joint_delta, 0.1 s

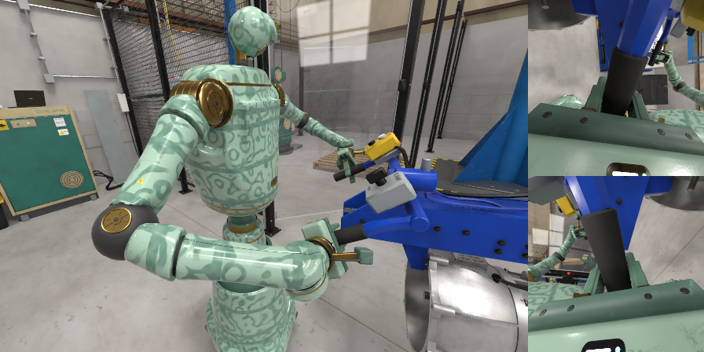R joints 7 57 -26 102 149 -60 -20, 389 -207 210, 20 94 -27, 47 -33 -82, 33. L joints 25 67 -47 105 148 -50 -20, 397 211 211, 18 -90 -41, -44 -44 78, 33. Torso joints 365. Base. Camera 416 -688 538, -38 86 -34, 92 39 -5

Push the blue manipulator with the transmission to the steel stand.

R509495495493499495503467 L500499501496501499498467 B500500500
